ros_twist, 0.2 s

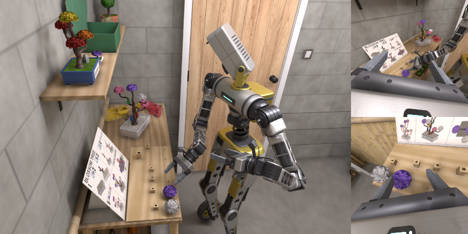R 441 44 97, 81 10 -57, 12 -99 1, 86. L 327 274 384, 35 -92 -19, -91 -28 -31, 110. Base. Camera 861 902 1034, -39 -77 -51, -90 43 3

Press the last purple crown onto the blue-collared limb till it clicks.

right_twist: {linear: {x: 0.022, y: 0.125, z: -0.022}, angular: {x: 0.00, y: 0.00, z: 0.21}}
right_gripper: {position: 0.086}
left_twist: {linear: {x: 0.000, y: 0.000, z: 0.000}, angular: {x: 0.00, y: 0.00, z: 0.00}}
left_gripper: {position: 0.110}
cmd_vel: {linear: {x: 0.000, y: 0.000}, angular: {z: 0.00}}
